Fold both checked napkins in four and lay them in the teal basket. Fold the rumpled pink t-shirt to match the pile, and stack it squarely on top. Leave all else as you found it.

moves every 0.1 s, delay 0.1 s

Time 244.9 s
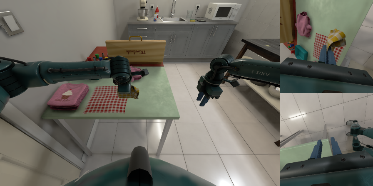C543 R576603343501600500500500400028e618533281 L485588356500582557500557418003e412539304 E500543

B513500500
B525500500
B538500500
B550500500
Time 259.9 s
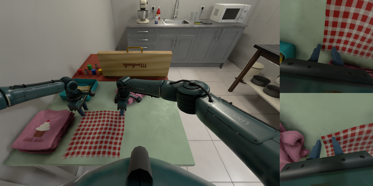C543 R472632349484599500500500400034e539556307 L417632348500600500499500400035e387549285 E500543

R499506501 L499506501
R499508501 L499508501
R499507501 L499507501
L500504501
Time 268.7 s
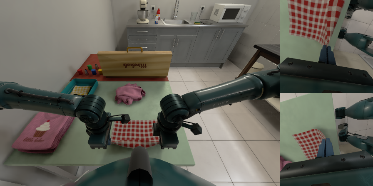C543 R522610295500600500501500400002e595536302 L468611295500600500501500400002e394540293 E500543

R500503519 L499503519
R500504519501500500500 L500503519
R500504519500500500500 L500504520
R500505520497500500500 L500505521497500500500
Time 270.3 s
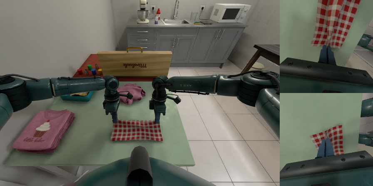C543 R521625328500595469501469405002e582549306 L468625328500595469500469405002e410550302 E500543

R500519507493500500500 L500519507493500500500
R500512504496500500500 L500512503496500500500
R500504501
R500500500500500500500 L500500500
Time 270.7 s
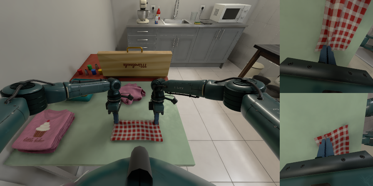C543 R521632330500591460501460409002e576555307 L468632331501591459500459409002e417556303 E500543

hold
hold
hold
hold
R501494499497500500500 L499495500497500500500
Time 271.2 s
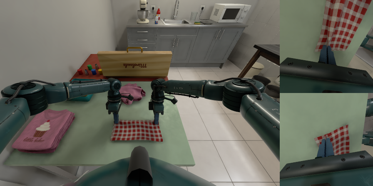C543 R521633331500592460501460409002e576555307 L468633331500592460500460408002e417556304 E500543

R501489499494500500500 L500490499494500500500
R500489499492500500500 L501489499493500500500e508496504
R499494498493500500500 L501493498493500500500e508497503
R499500496495500500500 L500500497495500500500
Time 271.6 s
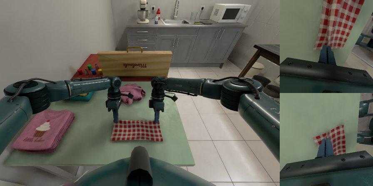C543 R522629330500588452501452412002e574554308 L468629331500588453500453412002e419555305 E500543

R500505495 L499506495
R501508496 L499508495
R501508497501500500510 L500507496500500500509
R500504498501500500509
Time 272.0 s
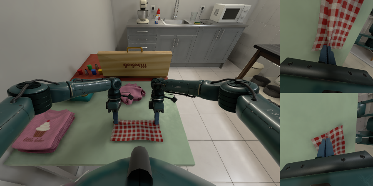C543 R522631329500586450501450414002e573556307 L468631329501587450500450413002e420556305 E500543

hold
L500500501
R500500501500500500511 L500500501500500500511
L500499501
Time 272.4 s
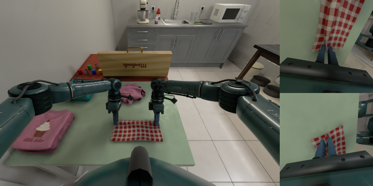C543 R522632328500587450501450413011e573556307 L468632329501587450500450413015e420557304 E500543

R500498502501500500512 L500498501501500500504
R500494503505500500500 L500494504506500500500
R500490505511500500500 L500490507512500500500
R500487506514500500500 L500486508514500500500
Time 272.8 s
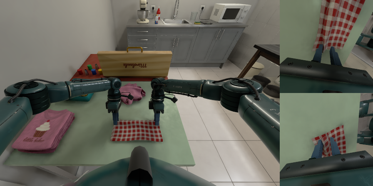C543 R522630329500589455501455411024e574555307 L468630330500589455500455411024e419556304 E500543

R500484508514500500500 L500485506514499500505
R502484509511500499500 L500487504511494501500
R505485508509500499503 L500489501508488502503
R509485507507500500500 L500491500507485502500e488490496
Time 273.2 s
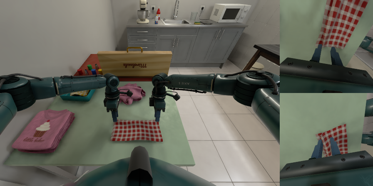C543 R522624333501596472501472404024e581548307 L468624332501596472506472404032e411550303 E500543

R514484507507500500500 L499491499507484502500e488488496
R518483508507500500500e520484493 L499491499507484503500
R522483508507500500500e522483491 L499492498506484503505
R527483508507500500500 L499493497506484502500
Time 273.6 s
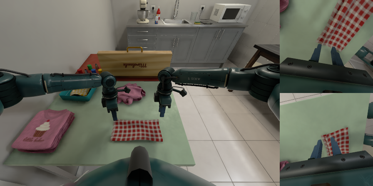C543 R528616336500598482501482402027e588542305 L467620332503598483529483406036e406545301 E500543

R531482508507500500500 L499493496507484502503
R534482507507500500503 L499494494507485502500
R537481508507500500500 L498494493506485503500
R540480508507500500500 L498496491506484503500
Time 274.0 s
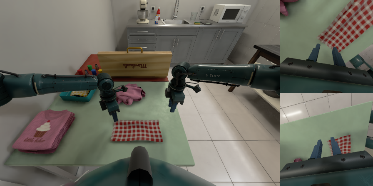C543 R542610339500600493501493400030e599538299 L467618330503600493551493414040e402543299 E500543

R539481507506500500500 L498497490506485502500
R525488505504500500500 L499498493504491501500
R509496502 L500499498501496500503
L500501501500499500500
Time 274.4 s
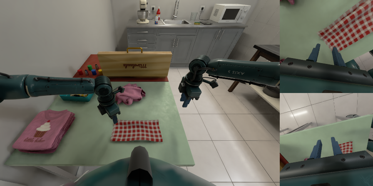C543 R555604342499600500501500400030e610534291 L466617327500600500565500424040e399542297 E500543

hold
hold
hold
hold
L500504497500492500500
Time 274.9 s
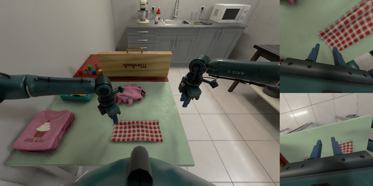C543 R555604342500600500501500400030e610534291 L466618327500600500565500424043e400542297 E500543

L500508494500484500500
L501510493499481499500
L501510494499480499500
L501509495500480499500
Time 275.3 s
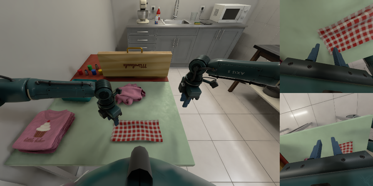C543 R555604342500600500501500400030e610534291 L467621324501600500580499440043e399544297 E500543

L500509494500480499500
L500510495500480499500e499504499
L501510496499481499500
L501509497499481499500
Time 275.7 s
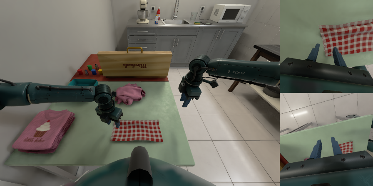C543 R555603342500600500501500400030e610534291 L467624322503600500594498466043e398546296 E500543

L501509497500480499500
L500510498500480499500
L500510499499482499500
L500510500500489500500
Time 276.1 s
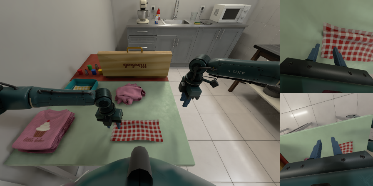C543 R555603342500600500501500400030e610534291 L467628321504600500600496494043e398549295 E500543

L501510500
L501510499
L500510500
L500510500
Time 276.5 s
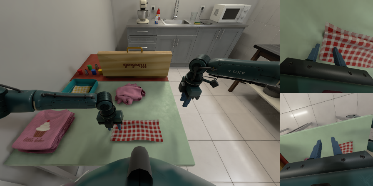C543 R555603342500600500501500400030e610534291 L467633321504600501600496500043e399552295 E500543

L500509500
L500506500
L500502500
hold
hold
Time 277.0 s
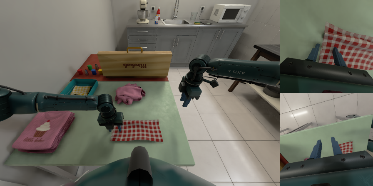C543 R555603342500600500501500400030e610534291 L467635321503600501600497500043e400553295 E500543

L499502500500500499496
hold
L500502500500500499496
L499502500
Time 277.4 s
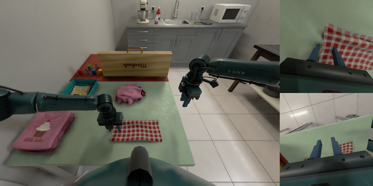C543 R555603342500600500501500400030e610534291 L467635321503600500600497500036e399553295 E500543

L500502500500500500496
L499502500
L499502500500500499496
L498502500
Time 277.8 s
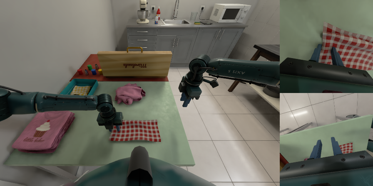C543 R555603342500600500501500400030e610534291 L466635321504600500600496500028e399553295 E500543

L497502500500500500496
Le500497501
Re498495501 L498501500500500500496
hold
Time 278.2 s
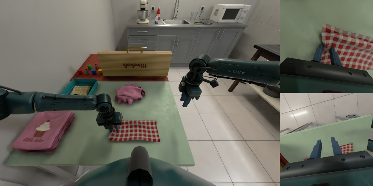C543 R555603342500600500501500400030e610534291 L466635321504600501600496500020e398552295 E500543

L498501499500500500496
L498500499
L498500500499500501496
L498500500
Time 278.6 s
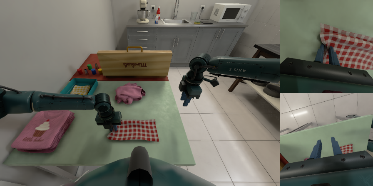C543 R555602342500600500501500400030e609532291 L465634321504600500600496500013e398552295 E500543

L499500500500500500497
hold
L500500500500500500497
hold
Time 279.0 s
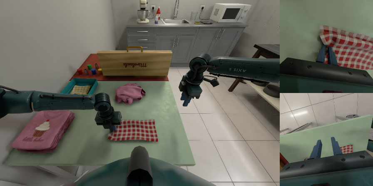C543 R555602342500600500501500400030e609532291 L465634321504600500600496500005e398551294 E500543

L500500500500500500497
hold
hold
hold
L502495500500500501500
